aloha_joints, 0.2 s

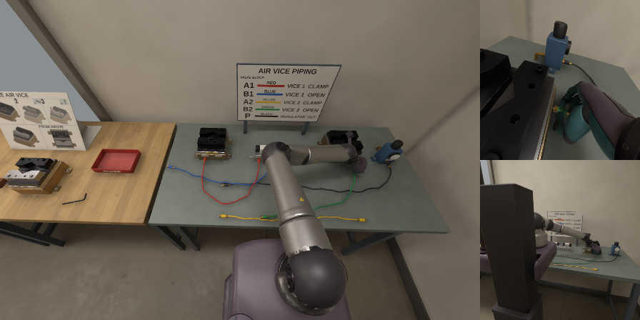R joints -8 98 -73 76 91 29 39, 588 -392 15, 37 -6 -93, -16 -99 0, 1, tips 17 35 106, 18 57 108, 7 45 63, -10 43 56, -22 42 50. Torso joints 805. Base. Head 2 54. Camera 13 156 821, 59 2 -81, 3 -100 0
[-0.137, 1.716, -1.277, 1.329, 1.590, 0.514, 0.678, 0.01, 0.017, 0.035, 0.106, 0.018, 0.057, 0.108, 0.007, 0.045, 0.063, -0.010, 0.043, 0.056, -0.022, 0.042, 0.050, 0.805, 0.000, 0.000, 0.000, 0.035, 0.943]

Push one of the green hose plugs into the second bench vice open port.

[-0.115, 1.691, -1.238, 1.321, 1.692, 0.468, 0.524, 0.00, 0.021, 0.060, 0.089, 0.025, 0.034, 0.090, 0.007, 0.045, 0.063, -0.011, 0.043, 0.056, -0.022, 0.042, 0.050, 0.805, 0.000, 0.000, 0.000, 0.034, 0.943]
